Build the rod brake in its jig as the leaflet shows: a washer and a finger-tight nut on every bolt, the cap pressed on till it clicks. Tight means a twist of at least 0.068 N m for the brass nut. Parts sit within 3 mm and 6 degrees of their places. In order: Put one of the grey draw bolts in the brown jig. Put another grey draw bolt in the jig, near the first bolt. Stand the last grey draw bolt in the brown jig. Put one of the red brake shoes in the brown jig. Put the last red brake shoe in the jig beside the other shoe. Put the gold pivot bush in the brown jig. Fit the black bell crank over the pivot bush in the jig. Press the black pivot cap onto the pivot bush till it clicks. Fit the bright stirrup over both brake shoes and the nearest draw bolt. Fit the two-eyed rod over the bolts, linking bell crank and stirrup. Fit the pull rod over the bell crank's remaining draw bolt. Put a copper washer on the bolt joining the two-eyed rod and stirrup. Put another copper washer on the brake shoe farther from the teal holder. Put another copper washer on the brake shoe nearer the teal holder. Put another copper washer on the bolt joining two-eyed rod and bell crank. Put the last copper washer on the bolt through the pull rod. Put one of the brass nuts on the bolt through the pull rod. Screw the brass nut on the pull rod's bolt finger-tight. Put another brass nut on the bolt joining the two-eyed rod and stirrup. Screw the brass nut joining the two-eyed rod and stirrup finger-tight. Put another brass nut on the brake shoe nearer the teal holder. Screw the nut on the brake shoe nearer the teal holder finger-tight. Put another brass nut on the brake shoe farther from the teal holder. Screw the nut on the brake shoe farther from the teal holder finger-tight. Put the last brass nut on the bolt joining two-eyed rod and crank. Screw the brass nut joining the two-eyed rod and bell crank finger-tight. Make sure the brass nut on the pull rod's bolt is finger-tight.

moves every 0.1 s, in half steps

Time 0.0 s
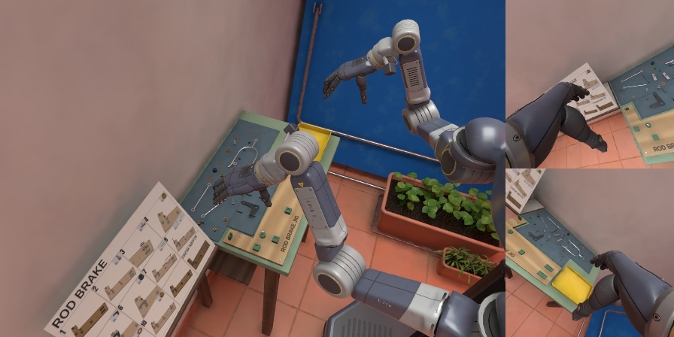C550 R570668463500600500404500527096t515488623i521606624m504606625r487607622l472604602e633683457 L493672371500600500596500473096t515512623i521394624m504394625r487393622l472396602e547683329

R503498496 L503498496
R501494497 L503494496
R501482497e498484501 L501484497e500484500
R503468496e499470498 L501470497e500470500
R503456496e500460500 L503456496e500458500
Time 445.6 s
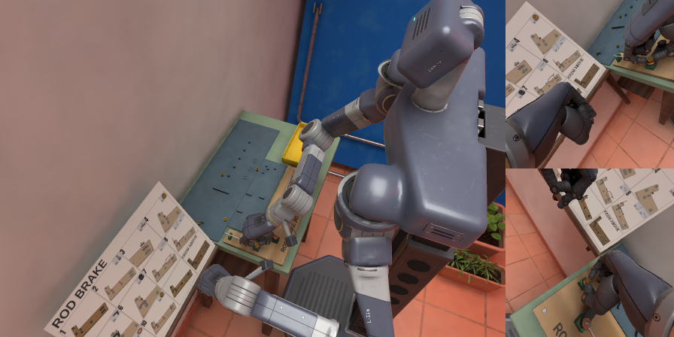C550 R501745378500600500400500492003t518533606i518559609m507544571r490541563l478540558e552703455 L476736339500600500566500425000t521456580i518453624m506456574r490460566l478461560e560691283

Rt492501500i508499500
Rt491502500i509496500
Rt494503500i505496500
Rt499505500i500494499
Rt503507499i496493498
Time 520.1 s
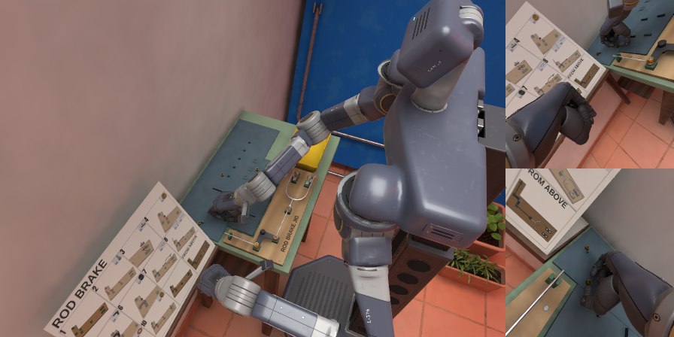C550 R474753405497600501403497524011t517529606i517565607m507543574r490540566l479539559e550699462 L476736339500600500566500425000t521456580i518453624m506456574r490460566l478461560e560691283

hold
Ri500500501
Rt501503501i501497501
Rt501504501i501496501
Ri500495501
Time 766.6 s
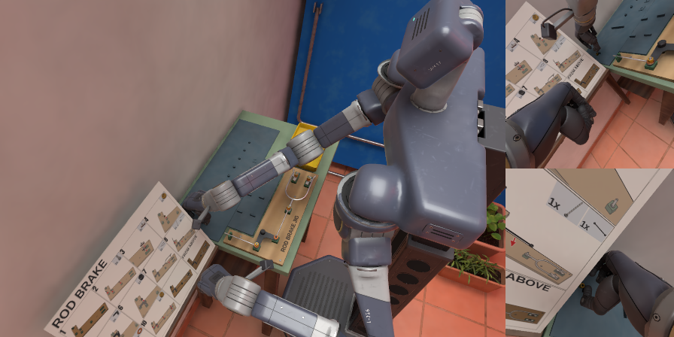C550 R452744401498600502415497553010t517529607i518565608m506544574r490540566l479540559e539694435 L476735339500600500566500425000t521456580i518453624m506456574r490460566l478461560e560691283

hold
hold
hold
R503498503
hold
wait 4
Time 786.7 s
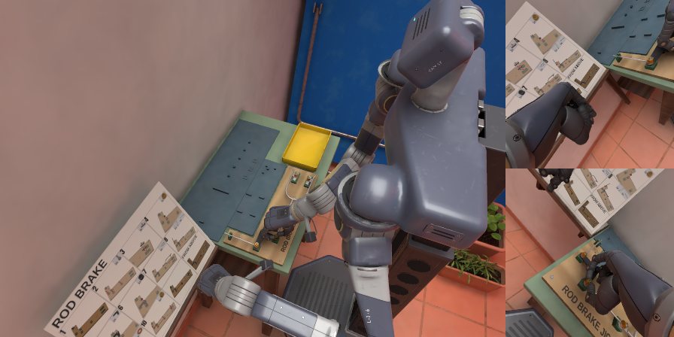C550 R516745385497600500401497510000t513536607i523555609m506545570r490542562l479540556e587719444 L476736339500600500566500425000t521456580i518453624m506456574r490460566l478461560e560691283

Rt506504497i497496497
hold
hold
Rt502499500i499500500
Rt502498500i499503500
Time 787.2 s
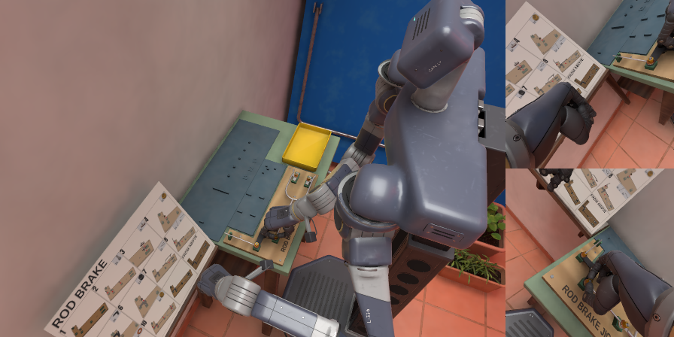C550 R516745385497600500401497510000t517535606i519556608m506545570r490542562l479540556e587719444 L476736339500600500566500425000t521456580i518453624m506456574r490460566l478461560e560691283

Rt502497500i499505500
Rt499498499i500504499
Rt495499500i504501500
Rt491501500i507498500
Rt490502500i508496500
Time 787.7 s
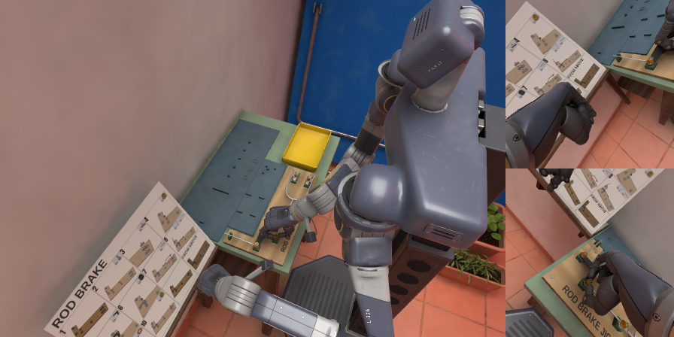C550 R516745385497600500401497510005t514532606i522559608m506545570r490542562l479540556e587719444 L476736339500600500566500425000t521456580i518453624m506456574r490460566l478461560e560691283

Rt494503500i505496500
Rt500505500i501495499
Rt504507499i497494498
Rt505507499i495493498
Rt505504499
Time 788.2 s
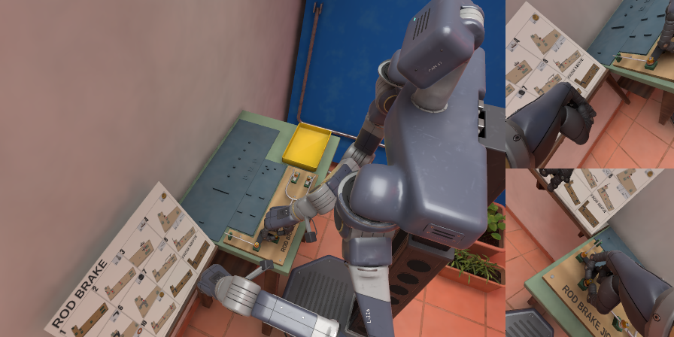C550 R516745385497600500401497510000t510537606i525554608m506545570r490542562l479540556e587719444 L476736339500600500566500425000t521456580i518453624m506456574r490460566l478461560e560691283

Ri497496498
Rt505504498
Rt505504497i497496496
Rt505504497i497496497
Rt505504497i497496497
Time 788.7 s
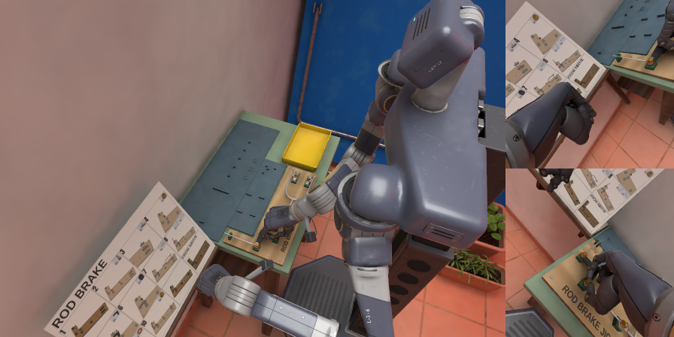C550 R516745385497600500401497510000t514536607i522555609m506545570r490542562l479540556e587719444 L476736339500600500566500425000t521456580i518453624m506456574r490460566l478461560e560691283

Rt505504497i498495497
hold
Rt504505498
Rt502499500i499502500
Rt502498500i499505500
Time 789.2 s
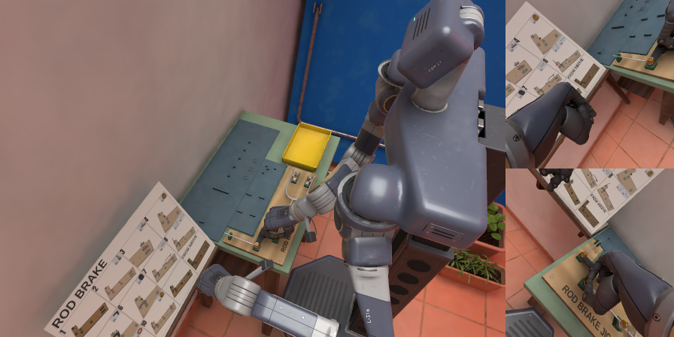C550 R516745385497600500401497510000t518535606i519556609m506545570r490542562l479540556e587719444 L476736339500600500566500425000t521456580i518453624m506456574r490460566l478461560e560691283

Rt500497499
Rt497499499i503503499
Rt492500500i506499500
Rt490502501i508497500
Rt492502500i506496500
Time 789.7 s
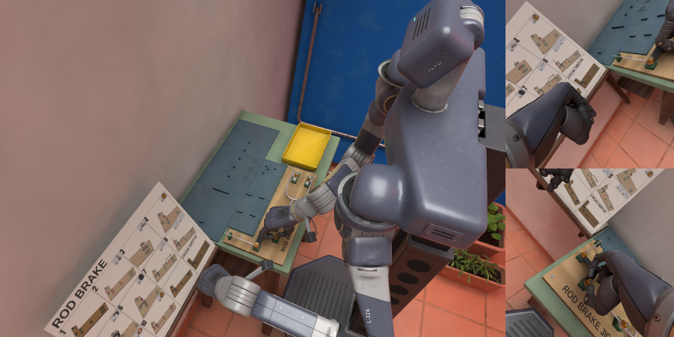C550 R516745385497600500401497510003t512533606i524559608m506545570r490542562l479540556e587719444 L476736339500600500566500425000t521456580i518453624m506456574r490460566l478461560e560691283

R503500501t497503500i502495499
Rt502505499i498494498
Rt505507499i496493498
Rt505505499
Rt505504499i497496499
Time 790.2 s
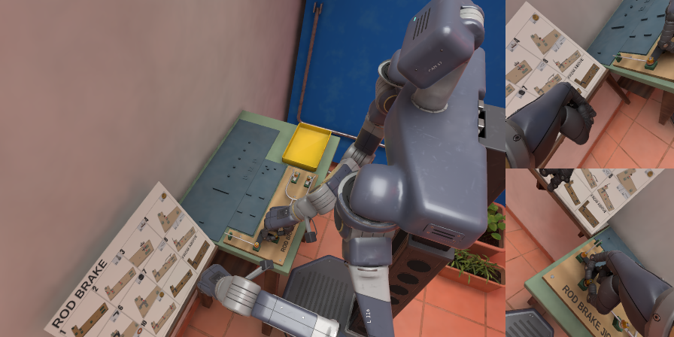C550 R516745385497600500401497510000t510537606i525553608m506545570r490542562l479540556e587719444 L476736339500600500566500425000t521456580i518453624m506456574r490460566l478461560e560691283

Ri497496498
Rt505503498i496496497
Rt505503498i496496497
Rt505504497
Rt505504497i497496497
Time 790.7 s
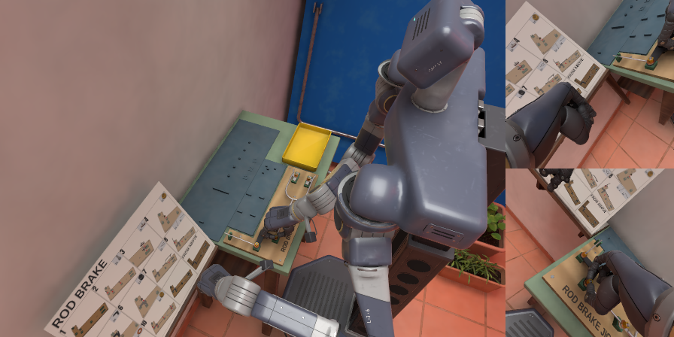C550 R516745385497600500401497510000t514535607i521554609m506545570r490542562l479540556e587719444 L476736339500600500566500425000t521456580i518453624m506456574r490460566l478461560e560691283

Rt505505497
hold
Rt502499500i500501500
Ri500504500
Rt501498500i499505500
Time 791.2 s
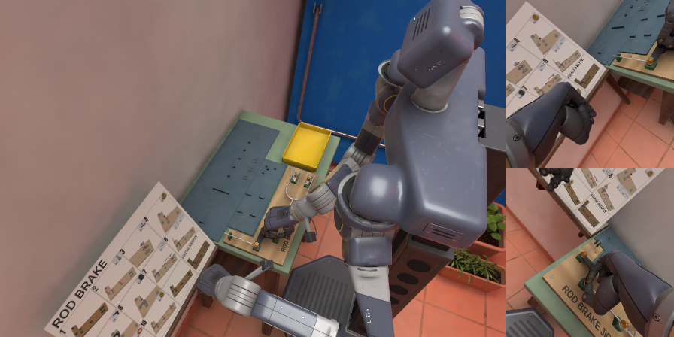C550 R516745385497600500401497510002t518534606i519557609m506545570r490542562l479540556e587719444 L476736339500600500566500425000t521456580i518453624m506456574r490460566l478461560e560691283

Rt499498499i501504499
Rt495499500i505501500
Rt491501500i508498500
Rt491502500i508496500
Rt495503500i504495500
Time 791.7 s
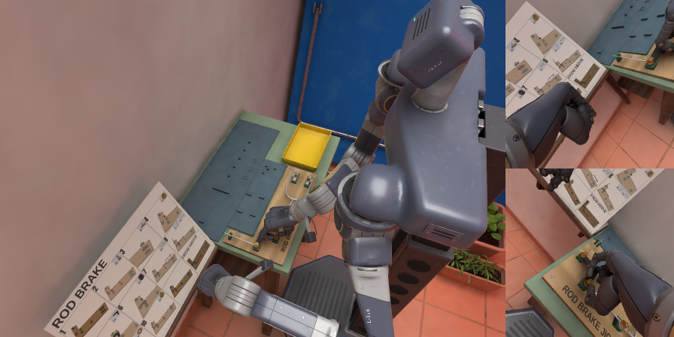C550 R516745385497600500401497510003t510533606i526558608m506545570r490542562l479540556e587719444 L476736339500600500566500425000t521456580i518453624m506456574r490460566l478461560e560691283

Rt500505499i499494499
Rt504507499i496493498
Rt505507499i496493498
Rt505504499i497496498
hold
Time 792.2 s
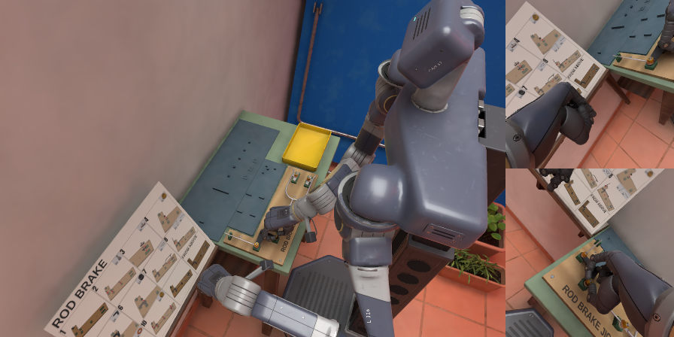C550 R516745385497600500401497510000t510538607i525553608m506545570r490542562l479540556e587719444 L476736339500600500566500425000t521456580i518453624m506456574r490460566l478461560e560691283

Rt505503498i497497497
Rt505503498i497497497
Rt506503498i497497497
Ri497496497
Rt505504498
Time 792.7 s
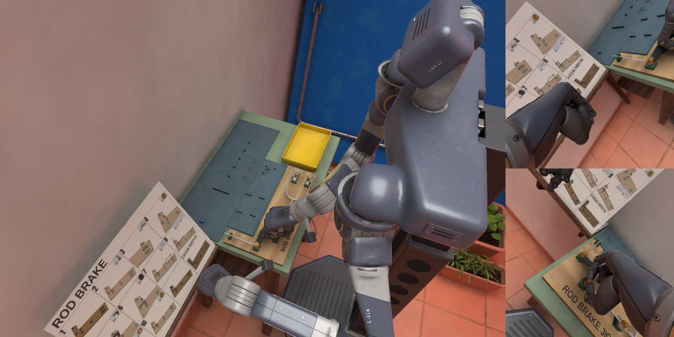C550 R516745385497600500401497510000t515536607i521555609m506545570r490542562l479540556e587719444 L476736339500600500566500425000t521456580i518453624m506456574r490460566l478461560e560691283

Rt505505498
Ri499496498
Rt502499499i499503499
Rt502498499i499505499
Rt500497499
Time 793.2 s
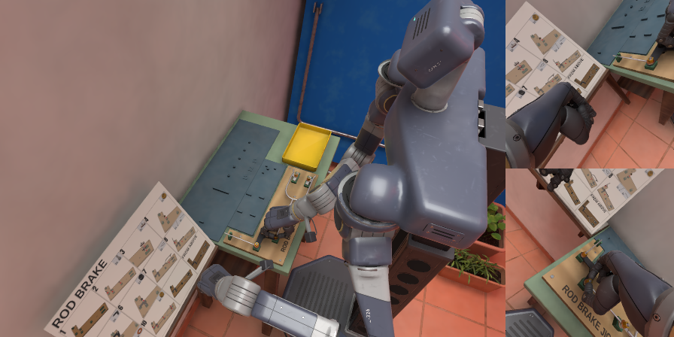C550 R516745385497600500401497510002t518534606i519558608m506545570r490542562l479540556e587719444 L476736339500600500566500425000t521456580i518453624m506456574r490460566l478461560e560691283

Rt496499500i503502500
Rt492500500i507499500
Rt490502500i509497500
Rt493503500i506496500
Rt498504500i501495500
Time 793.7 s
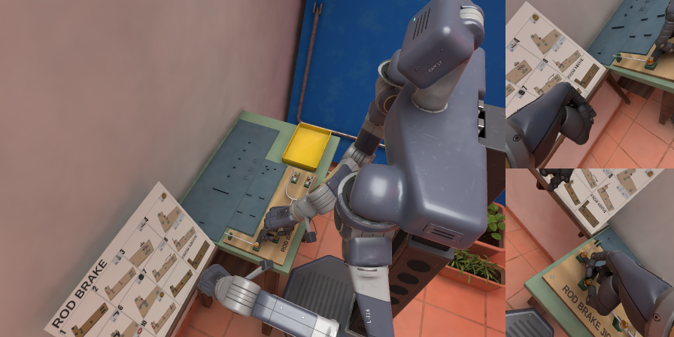C550 R516745385497600500401497510002t508534606i527557608m506545570r490542562l479540556e587719444 L476736339500600500566500425000t521456580i518453624m506456574r490460566l478461560e560691283

Rt503506499i497493499
Rt505507499i495493498
Rt505504499
Rt505504499
Rt505504498i497496497
